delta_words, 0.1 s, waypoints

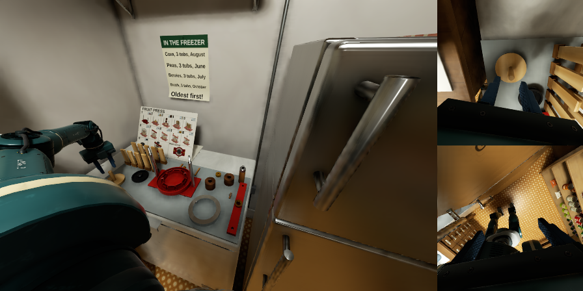R 288 71 22, -1 100 0, 77 1 -64, 110. L -529 474 520, 1 100 0, 56 -1 83, 40. Base. Head 34 34. Camera 587, 0 55 83, 100 0 0

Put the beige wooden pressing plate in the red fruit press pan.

R down 1 tipaway 0 L left 3 down 9 away 3 tipaway 0 B500500500 E495501
